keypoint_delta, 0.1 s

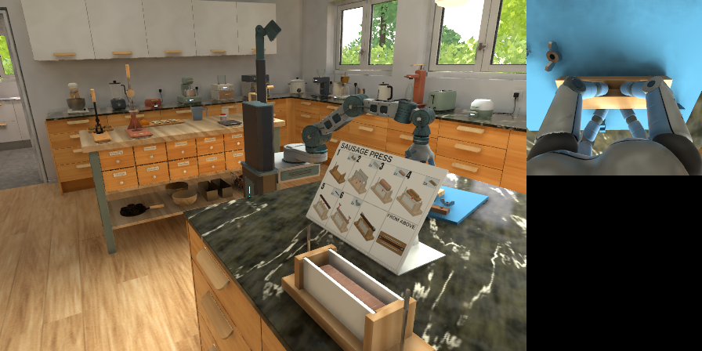R 616 500 1367, 0 100 0, 6 0 100, 37, tips 0 -28 157, 28 0 157, 0 28 157, -28 0 157. Base. Camera 553, -1 32 95, 100 3 0

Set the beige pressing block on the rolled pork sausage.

R500501500501499516500499484t500521489i469500482m500469482r532500481
